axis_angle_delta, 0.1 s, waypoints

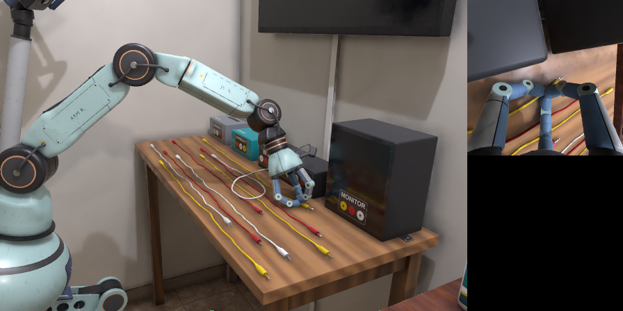R 606 -316 6, 18 -50 -84, -66 -70 27, 2, tips 0 -9 132, 6 3 130, -8 6 133. Base. Camera 45 -1046 436, 42 85 -31, 90 -44 1

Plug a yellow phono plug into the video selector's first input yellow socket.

position: 0.1 0.6 4.0; rotation: 0.04 -0.16 0.99 9.9; gripper: 0.0; thumb: 0.0 0.4 -0.2; index: -0.4 -0.2 -0.1; middle: 0.7 -0.6 -0.6
base: 0.0 -0.1 0.0
